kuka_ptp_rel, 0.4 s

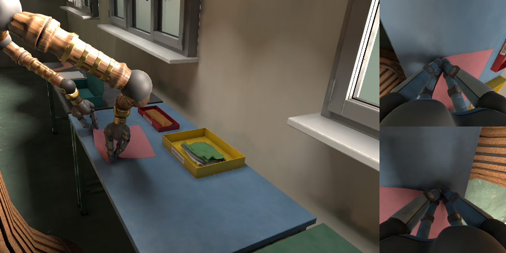R joints 19 61 -117 90 72 -68 -56, 466 37 30, -21 0 -98, -69 70 15, 0, tips 0 -9 183, 10 1 184, -1 11 184, -12 -2 182. L joints 97 64 -140 114 16 -45 -80, 467 420 31, 44 0 -90, 64 71 31, 3, tips 0 9 183, 11 -3 184, 2 -14 181, -10 -1 184. Torso joints 548. Base. Camera 104 -1315 808, 46 79 -40, 88 -48 6

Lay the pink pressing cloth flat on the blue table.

R: PTP_REL {A1 -0.40, A2 0.43, A3 -0.64, A4 0.09, A5 0.07, A6 0.87, A7 0.56}
R: GRIP(0.0)
L: PTP_REL {A1 -0.39, A2 0.03, A3 -0.05, A4 -0.17, A5 0.12, A6 -0.41, A7 -0.06}
L: GRIP(0.0)
